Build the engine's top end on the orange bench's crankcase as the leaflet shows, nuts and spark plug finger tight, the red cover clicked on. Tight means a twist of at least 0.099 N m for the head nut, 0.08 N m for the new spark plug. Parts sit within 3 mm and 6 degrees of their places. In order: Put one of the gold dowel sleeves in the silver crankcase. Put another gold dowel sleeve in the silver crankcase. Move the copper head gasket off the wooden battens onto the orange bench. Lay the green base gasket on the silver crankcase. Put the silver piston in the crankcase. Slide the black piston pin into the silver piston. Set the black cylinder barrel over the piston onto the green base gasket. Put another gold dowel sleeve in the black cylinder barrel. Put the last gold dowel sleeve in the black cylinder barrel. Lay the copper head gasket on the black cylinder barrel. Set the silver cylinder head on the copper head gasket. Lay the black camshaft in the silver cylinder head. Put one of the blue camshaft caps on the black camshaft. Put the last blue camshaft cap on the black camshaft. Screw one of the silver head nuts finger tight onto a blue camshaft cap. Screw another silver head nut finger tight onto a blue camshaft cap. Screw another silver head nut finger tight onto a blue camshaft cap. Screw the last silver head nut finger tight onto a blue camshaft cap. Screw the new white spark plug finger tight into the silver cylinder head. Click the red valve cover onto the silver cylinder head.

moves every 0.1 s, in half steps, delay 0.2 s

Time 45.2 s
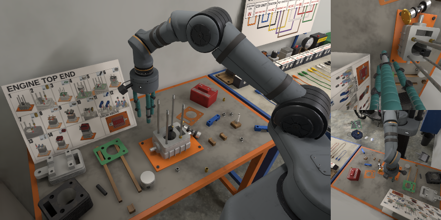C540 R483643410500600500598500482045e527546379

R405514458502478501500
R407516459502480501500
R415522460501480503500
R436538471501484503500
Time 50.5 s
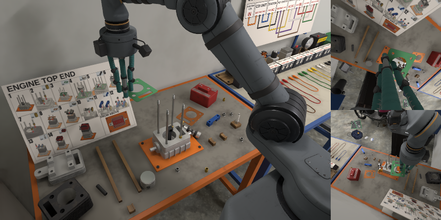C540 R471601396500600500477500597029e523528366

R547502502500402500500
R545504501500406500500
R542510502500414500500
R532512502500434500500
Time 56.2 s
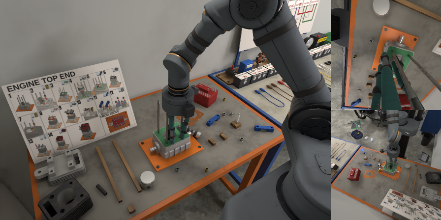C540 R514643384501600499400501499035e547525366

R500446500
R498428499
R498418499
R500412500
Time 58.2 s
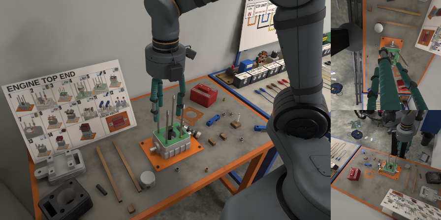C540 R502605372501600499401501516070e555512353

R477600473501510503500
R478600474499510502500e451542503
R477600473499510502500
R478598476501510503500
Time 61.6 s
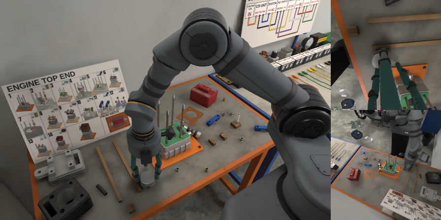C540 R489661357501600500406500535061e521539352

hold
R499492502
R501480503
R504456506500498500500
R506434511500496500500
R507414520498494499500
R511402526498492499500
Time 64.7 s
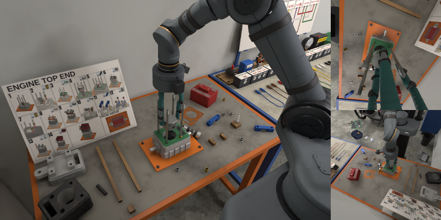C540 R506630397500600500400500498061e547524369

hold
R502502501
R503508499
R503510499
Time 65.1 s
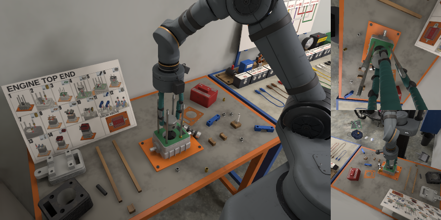C540 R506630397500600500400500498061e547524369

R501510498
R500510500
R500510500
R500512500
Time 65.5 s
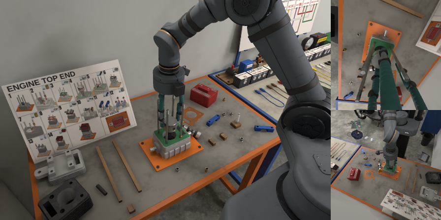C540 R506632397500600500400500498061e546525370

R500512500
R500510500
R500510500
R502510501
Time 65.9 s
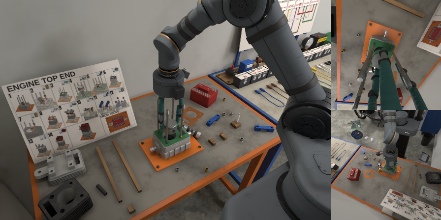C540 R506635397500600500400500498061e545526370

R502510501
R502510501
R500510500
R500508500
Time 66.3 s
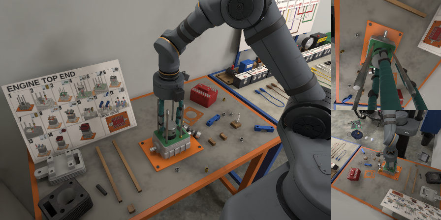C540 R506637397500600500400500498061e545527371

hold
R500500500
hold
hold
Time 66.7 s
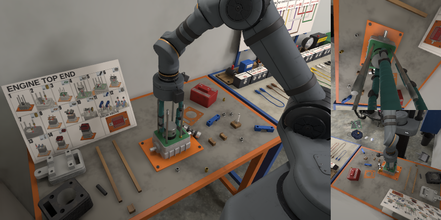C540 R506638397500600500400500498061e544528371

hold
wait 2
R502500501500500500515
R502500501500500500509
hold
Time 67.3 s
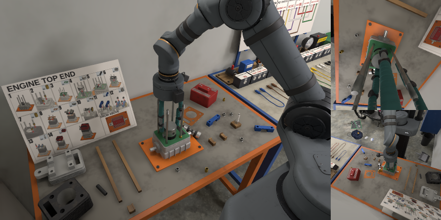C540 R506638397500600500400500498061e544528371

hold
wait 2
R498492499
R498480499
R498458499
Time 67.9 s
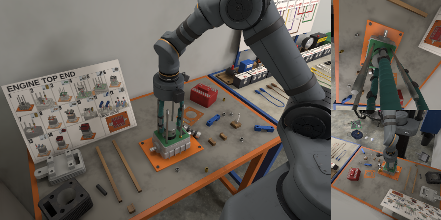C540 R506638397500600500400500498070e544528371

R500436500
R500416500
R500404500
R498402499
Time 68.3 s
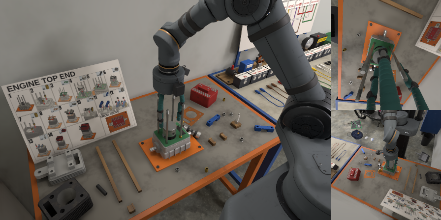C540 R506630397500600500400500498070e547523369

R500410500
R500432500
R500456500
R500480500
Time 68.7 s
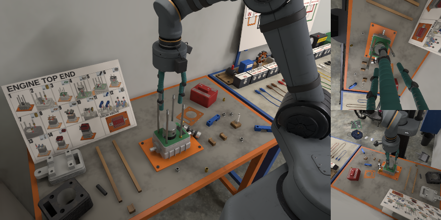C540 R506609397499600501400499498070e552517364

R500494500
hold
hold
R491494490500514500460
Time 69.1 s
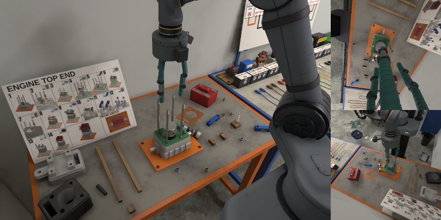C540 R506603397500600500400500498070e553515364

R481488479500532500460
R466484462500556500460
R454486449500578500460
R447494439500590500466
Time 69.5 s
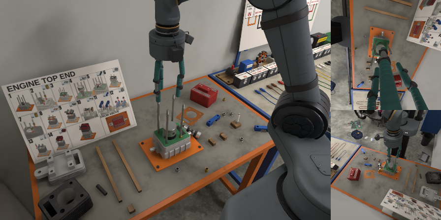C540 R503601394500600500401500515062e552515362

R445506438501594503500
R445524438501596503500
R445540438498596504500
R447556439498594504500e459520485
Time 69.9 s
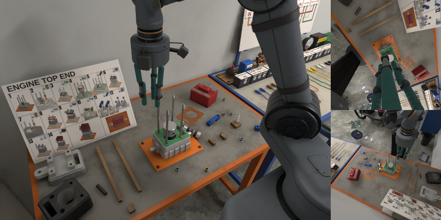C540 R492601381499600501432499573027e545514357

R447566439498592504500
R449568440500592506500
R447570441500590506500
R447572439498590506500
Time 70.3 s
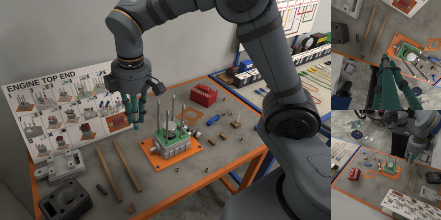C540 R480614368499600501495499600024e535518353

R446572441498592506500
R447570441498592506500
R448570442498590506500
R454576449500580506500
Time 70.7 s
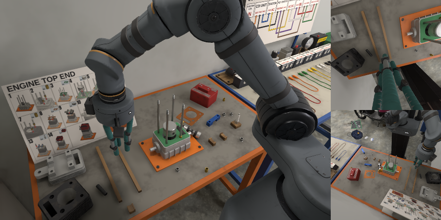C540 R468629355497600502559500581024e523525348

R461580458500566506500
R474586474498542506500e466556488
R488586488498522506500
R496568498
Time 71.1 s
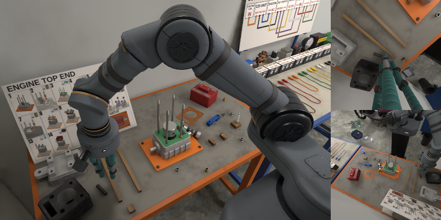C540 R460643346497600504591502542024e510535342

R499546502
R499522502
hold
hold
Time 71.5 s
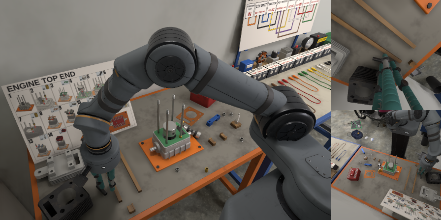C540 R458659344495600503594504533024e505544341

hold
hold
R497502492
R495504487503500499500
R491508481
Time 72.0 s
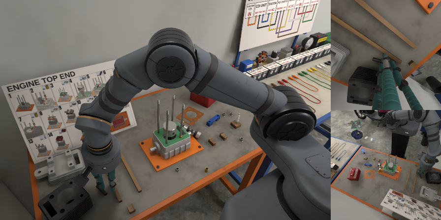C540 R458659344494600503594504533024e505545341

R491512481503502499500
R495512487
R498508495
R499504497
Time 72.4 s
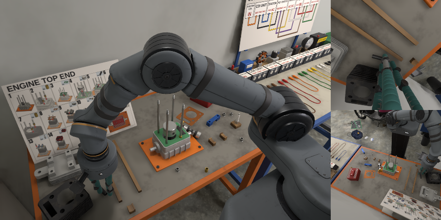C540 R457660341495600505594503533024e503546338

hold
hold
hold
hold
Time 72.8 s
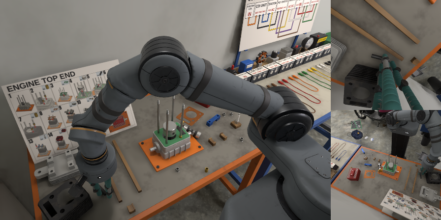C540 R456662340495600505595503532024e502547338

R500504500
R500510500
R500512500
R500512500498500499500
R500510500
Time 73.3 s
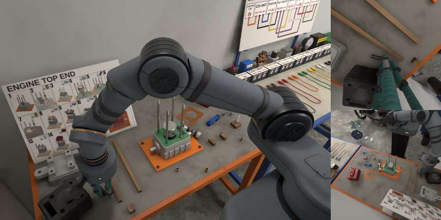C540 R456663340495600505595503532024e502548338

R498510499
R498512499
hold
hold
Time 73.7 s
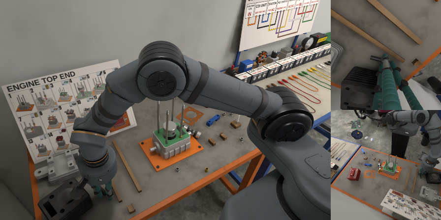C540 R456665340496600504595503533024e501550338

hold
R502500501500500500476
hold
R500500500
hold
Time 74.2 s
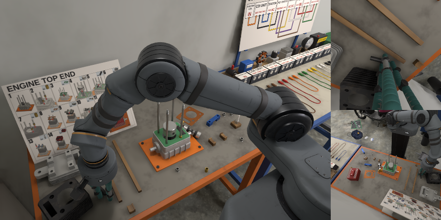C540 R456666340496600504595503532024e501550338

hold
hold
hold
hold
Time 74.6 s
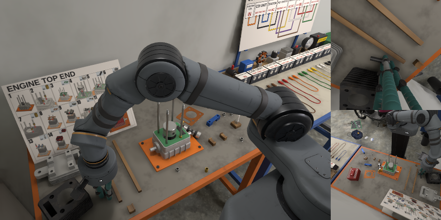C540 R456666340496600504595503532016e501550338

hold
hold
R500492500
R502482501
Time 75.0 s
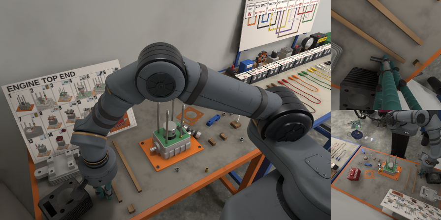C540 R456666340496600504595503533015e501550338

R512464507
R525448513500502500500
R542434524500506500500
R555426529500508500500
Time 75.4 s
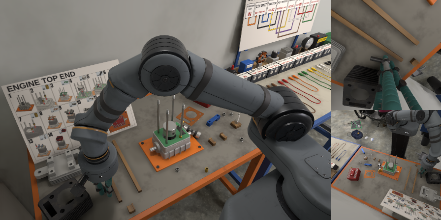C540 R457662340495600504595503533015e503547338

R562422534499510497500
R565422536499510497500
R565422536501510498500
R565422536501510498500
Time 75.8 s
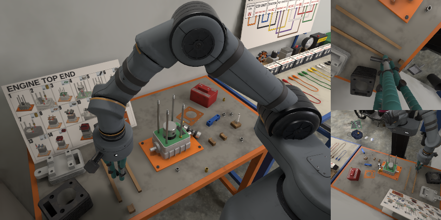C540 R470644347494600504596504527015e515534342

R565422536500508496500
R565422538500508496500
R563422537501510498500
R563422535501510498500
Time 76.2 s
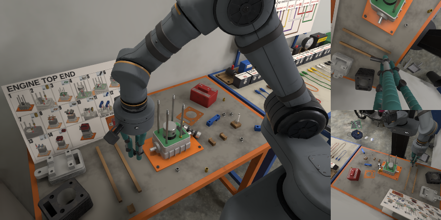C540 R482630353495600505598504521015e533521346

R565422536501510498500
R565424538499510497500
R568432539500510496500
R572444541502510496500
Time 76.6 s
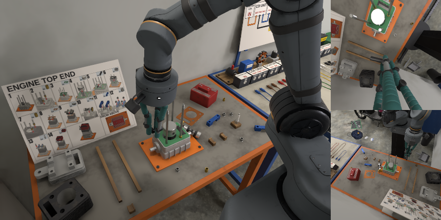C540 R498611362495600505599505513015e551512348

R574468541501510498500
R572498541501512498500
R554534531
R533566520501504498500
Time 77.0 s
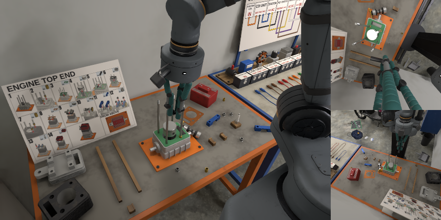C540 R511601369496600506600504507015e567508348

R514588508
R504600502500502500500e461524521
R500604500
R500602500
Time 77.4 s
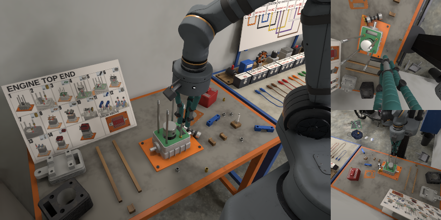C540 R519614374497600506600503503015e567509350

R498588504
R496570505
R496542505
R496520505
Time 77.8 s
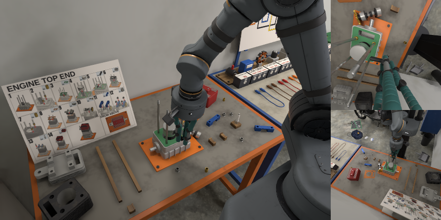C540 R519637374498600506600502502015e556516356

hold
hold
hold
R500500500
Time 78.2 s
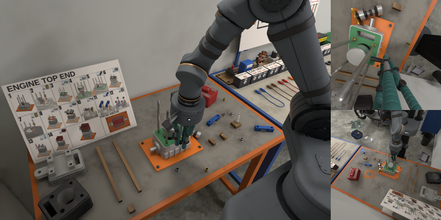C540 R519641375497600506600503502015e552519358

hold
R498502506499502502500
R496502509497504501500
R495500511
R495500511500502500500
R494500508
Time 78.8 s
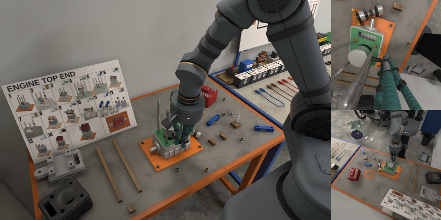C540 R518642376496600505600504501015e552520359

R494500508
R494500510
R494500510
R494500510
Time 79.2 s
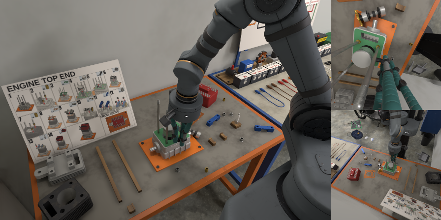C540 R517642378496600505600504500015e551520360

R494500510
hold
R498498504
hold
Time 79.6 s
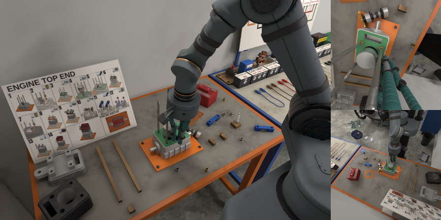C540 R516642380496600505600504500015e550521361

R500500500
R500500500500500500514
R500500500500500500507
hold
